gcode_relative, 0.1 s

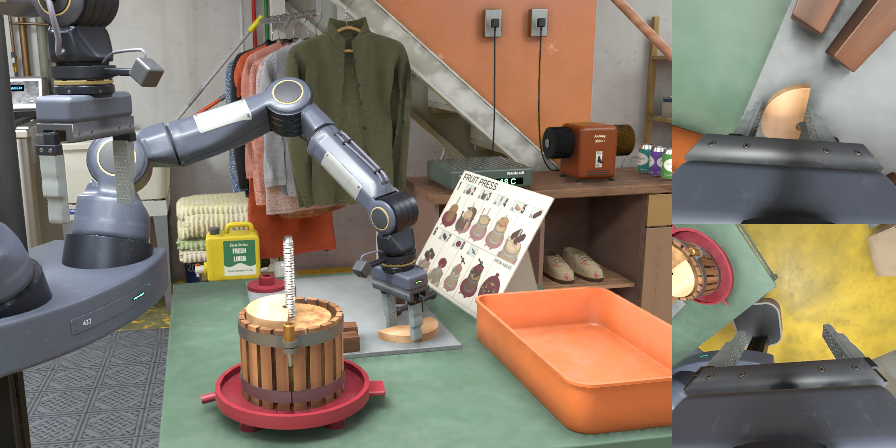R 380 -300 1154, 0 0 -100, 0 -100 0, 110. L 581 307 811, 6 9 -99, -80 59 1, 61. Base. Camera 929 -1017 1314, -33 92 -22, 94 34 -2

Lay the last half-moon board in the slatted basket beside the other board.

T2 G91 G1 X0.0 Y0.2 Z5.0 A0.0 B0.0 C0.0 S57.3
